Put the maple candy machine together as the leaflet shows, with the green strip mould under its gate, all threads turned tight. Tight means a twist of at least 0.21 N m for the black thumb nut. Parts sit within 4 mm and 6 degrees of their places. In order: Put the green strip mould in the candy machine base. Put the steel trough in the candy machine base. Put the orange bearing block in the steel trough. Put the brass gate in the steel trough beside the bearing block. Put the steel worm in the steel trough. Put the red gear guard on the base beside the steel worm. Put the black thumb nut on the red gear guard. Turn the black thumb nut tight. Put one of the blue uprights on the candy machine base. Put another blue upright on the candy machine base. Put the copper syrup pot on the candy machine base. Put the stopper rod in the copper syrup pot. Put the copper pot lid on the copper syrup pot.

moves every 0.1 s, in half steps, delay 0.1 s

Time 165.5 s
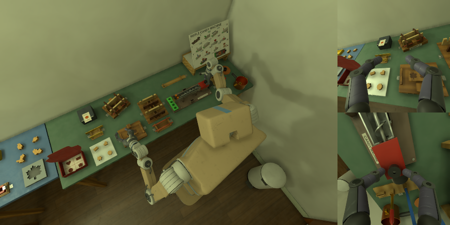C564 R588798475500600501476499597038t500473645i500527646e604751411 L425766345435537566576528559051t500534645i500467646e483778250

R501496497500384500500
R501496497499386498500
R501496497499386498500
R502496495499394498500
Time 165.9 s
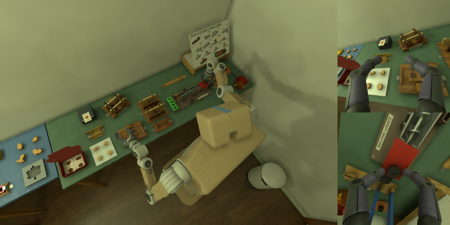C564 R588798475500600501417499556038t500473645i500527646e605746414 L425766345435537566576528559051t500534645i500467646e483778250

R500496496500432500500
hold
hold
hold
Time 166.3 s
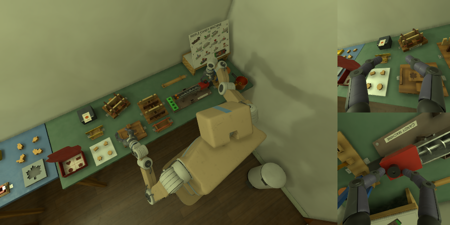C564 R588798475500600501400500498038t500473645i500527646e607742416 L425766345435537566576528559051t500534645i500467646e483778250

Rt500511500i500489500
R500496494499500503500
Rt500507500i500492500
R500496496500508500500t500506497i500489496
